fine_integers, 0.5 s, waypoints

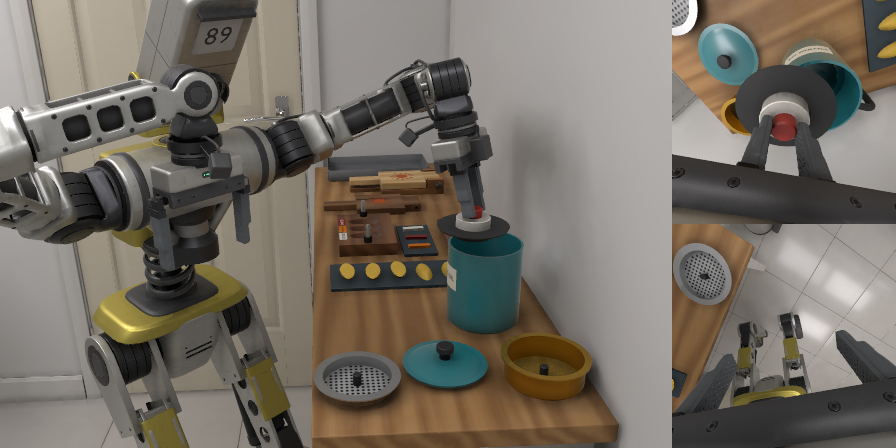R 310 -142 252, 0 0 -100, 0 -100 0, 110. L 442 284 224, 25 4 -97, -18 98 0, 26. Base. Camera 1043 -591 603, -68 64 -36, 69 72 -3
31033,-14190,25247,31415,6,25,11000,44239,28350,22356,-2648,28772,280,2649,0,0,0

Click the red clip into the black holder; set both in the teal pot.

31095,-14190,25248,31403,12,85,11000,44660,28499,21356,-2592,28728,291,8,11,4,4
